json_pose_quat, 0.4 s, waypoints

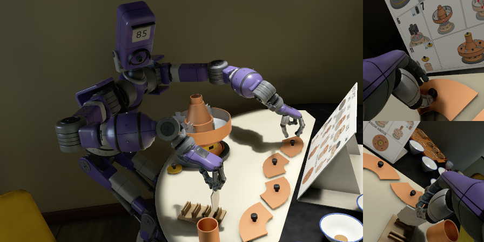R 590 -367 131, 6 0 -100, 100 0 6, 0, tips 15 40 124, 24 53 125, 6 54 125, -10 40 62. L 738 134 66, 0 0 -100, -87 -50 -1, 29, tips 15 -25 124, 24 -69 125, 6 -69 125, -10 -40 66. Base. Camera 931 -1116 712, -45 80 -40, 89 43 -14
{"right": {"position": [0.590, -0.367, 0.131], "rotation": [0.022, 0.708, 0.706, 0.023], "gripper": 0.000, "thumb": [0.015, 0.040, 0.124], "index": [0.024, 0.053, 0.125], "middle": [0.006, 0.054, 0.125], "ring": [-0.010, 0.040, 0.062]}, "left": {"position": [0.738, 0.134, 0.066], "rotation": [0.003, -0.866, 0.500, -0.001], "gripper": 0.029, "thumb": [0.015, -0.025, 0.124], "index": [0.024, -0.069, 0.125], "middle": [0.006, -0.069, 0.125], "ring": [-0.010, -0.040, 0.066]}, "base": [0.000, 0.000, 0.000]}

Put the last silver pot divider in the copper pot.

{"right": {"position": [0.574, -0.313, 0.181], "rotation": [0.019, 0.643, 0.766, 0.023], "thumb": [0.016, 0.051, 0.121], "index": [0.023, 0.047, 0.123], "middle": [0.005, 0.048, 0.122], "ring": [-0.010, 0.041, 0.057]}, "left": {"thumb": [0.015, -0.025, 0.125], "index": [0.023, -0.069, 0.125], "ring": [-0.010, -0.040, 0.067]}}
